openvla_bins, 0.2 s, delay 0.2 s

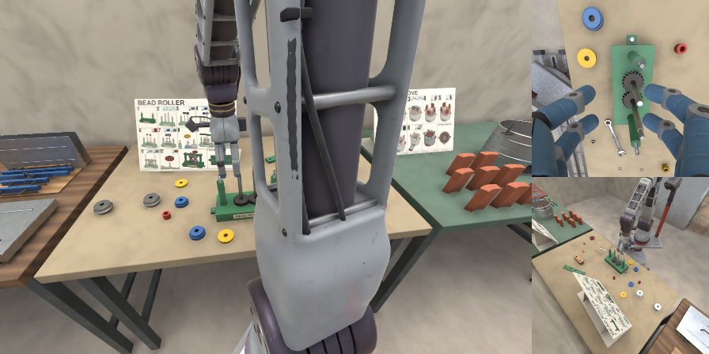R -100 -32 584, 0 79 61, -15 -60 78, 52, tips 19 -34 146, 18 34 147, -18 34 146, -18 -34 147. Head -56 37. Camera 530, 0 -80 -60

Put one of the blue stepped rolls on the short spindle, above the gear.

101 163 133 128 128 128 105 128 128 128 128 128 128 128 128 128 128 128 128 128 128
